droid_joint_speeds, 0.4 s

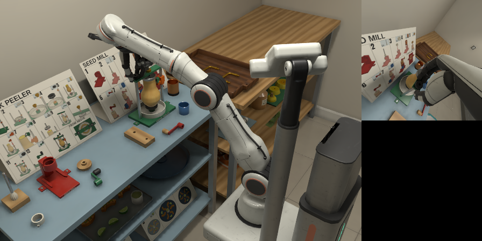R joints -9 30 45 -82 124 36, 701 -34 246, 2 -1 -100, 19 -98 1, 36, tips 21 38 176, 34 95 178, 9 95 178, -14 56 92, -30 54 82. Torso joints 334. Base. Camera -325 853 985, 53 -60 -59, -77 -64 -4

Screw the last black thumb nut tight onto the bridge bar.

[0.01, -0.08, 0.11, 0.13, -0.18, 0.00, 0.71, 0.000, -0.005, 0.000, 0.000, 0.004, 0.000, 0.000, 0.008, 0.000, 0.000, 0.002, 0.001, -0.001, 0.003, 0.005, 0.000, 0.000, 0.000, 0.000]
